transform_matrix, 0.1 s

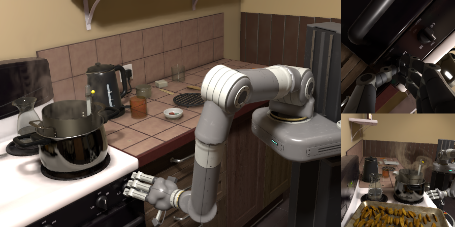R 585 -98 844, 59 -80 -11, 57 32 75, 6, tips 0 -16 175, 30 14 177, 0 14 177, -30 10 176. Base. Camera 776 1063 1575, -26 -89 -37, -96 29 -5
matrix: 0.571 0.574 0.587 0.585 0.505 0.318 -0.802 -0.098 -0.647 0.755 -0.109 0.844; gripper: 0.006; thumb: 0.000 -0.016 0.175; index: 0.030 0.014 0.177; middle: 0.000 0.014 0.177; ring: -0.030 0.010 0.176
base: 0.000 0.000 0.000

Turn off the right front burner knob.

matrix: 0.570 0.574 0.587 0.585 0.505 0.318 -0.802 -0.097 -0.648 0.754 -0.109 0.844; gripper: 0.000; thumb: 0.000 0.000 0.168; index: 0.030 0.007 0.174; middle: 0.000 0.006 0.174; ring: -0.030 0.007 0.174
